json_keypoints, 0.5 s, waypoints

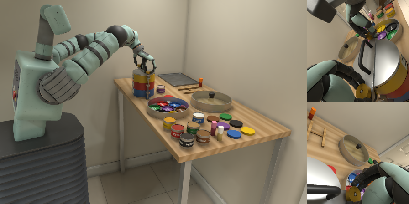R 615 16 168, 1 -1 -100, 64 -77 1, 26, tips 11 20 104, 20 59 105, 5 58 105. L 645 171 170, -1 -1 -100, -50 87 0, 26, tips 14 -20 105, 20 -57 105, 6 -59 105. Base. Camera -41 -1049 503, 50 77 -38, 84 -54 3
{"right": {"points": [613.4, 17.6, 288.4, 600.2, 34.1, 168.1, 629.4, -1.2, 168.8], "thumb": [10.8, 19.7, 104.2], "index": [20.0, 58.6, 105.2], "middle": [5.1, 57.6, 105.1]}, "left": {"points": [645.6, 172.7, 289.5, 633.3, 191.3, 169.4, 656.0, 151.6, 169.6], "thumb": [13.7, -19.9, 104.5], "index": [20.4, -57.5, 105.3], "middle": [5.7, -59.0, 105.3]}, "base": [0.0, 0.0, 0.000]}

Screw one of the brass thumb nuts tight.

{"right": {"points": [613.2, 18.2, 288.5, 587.4, 15.6, 168.3, 640.7, 16.8, 168.7], "thumb": [11.8, 15.7, 104.2], "index": [20.0, 61.6, 105.2], "middle": [5.1, 61.6, 105.1]}, "left": {"points": [644.1, 171.6, 289.5, 616.8, 174.0, 169.6, 670.3, 165.5, 169.5], "thumb": [12.7, -15.9, 104.5], "index": [20.4, -62.5, 105.3], "middle": [5.7, -63.0, 105.3]}, "base": [0.2, 0.2, 0.000]}
